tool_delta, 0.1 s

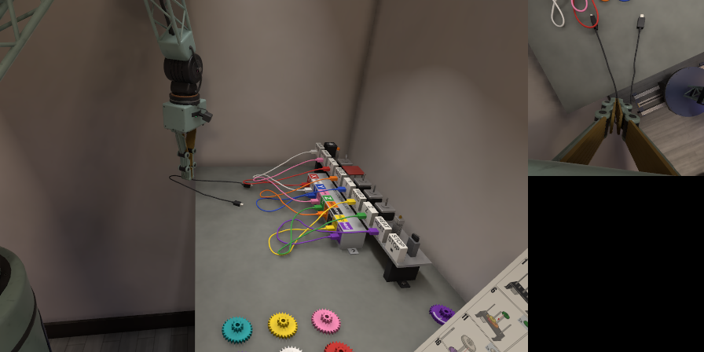R -214 529 1027, 1 100 -1, -39 0 -92, 2. Base. Camera 573, 3 45 89, 100 -8 0

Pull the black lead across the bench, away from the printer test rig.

R462498499499499505498 B500500500
